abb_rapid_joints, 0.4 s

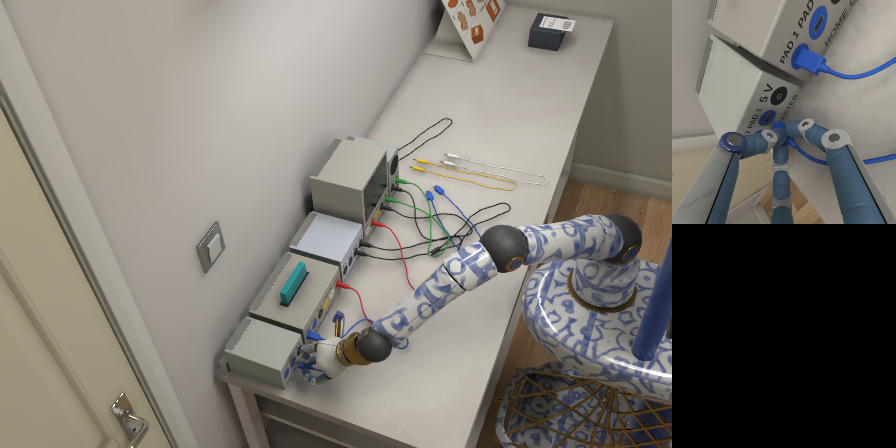R joints -51 61 -3 63 -54 38 -90, 629 451 873, 70 -1 -72, -72 2 -70, 7, tips 0 -5 143, 13 3 146, -15 4 146. Torso joints 512. Base. Camera 68 1230 2287, 35 -61 -71, -90 -43 -8
MoveAbsJ [-50.7,60.8,-3.1,63.4,-54.2,38.1,-90.1], vmax, fine, tool0;
g_MoveTo 6.6;
Set_thumb [0.0,-5.3,142.7];
Set_index [13.2,2.6,145.8];
Set_middle [-14.6,3.9,145.7];
Set_torso [511.7];
Set_base [0.0,0.0,0.0];

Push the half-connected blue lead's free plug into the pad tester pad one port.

MoveAbsJ [-49.0,62.2,-1.7,60.1,-53.0,39.1,-93.1], vmax, fine, tool0;
g_MoveTo 0.0;
Set_thumb [0.0,-4.3,142.1];
Set_index [-0.8,0.6,138.8];
Set_middle [-1.6,1.0,139.8];
Set_base [0.1,0.0,0.0];
